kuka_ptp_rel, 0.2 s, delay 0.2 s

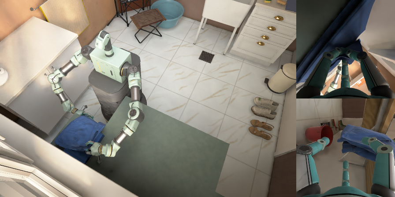R joints 66 35 -120 82 -149 -44 -103, 444 -25 637, 0 96 -27, 50 24 83, 91, tips 0 -54 147, 47 27 147, -46 27 147. L joints 94 39 -115 56 -29 65 -40, 669 190 857, 23 -82 -53, 94 6 33, 1, tips 0 2 147, 4 -6 148, -12 -10 146. Torso joints 220. Base. Camera 755 736 2183, -43 -24 -87, -48 88 0

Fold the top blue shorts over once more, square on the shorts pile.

R: PTP_REL {A1 -0.21, A2 -1.05, A3 0.47, A4 0.50, A5 0.08, A6 1.80, A7 -0.83}
R: GRIP(97.6)
L: GRIP(41.4)
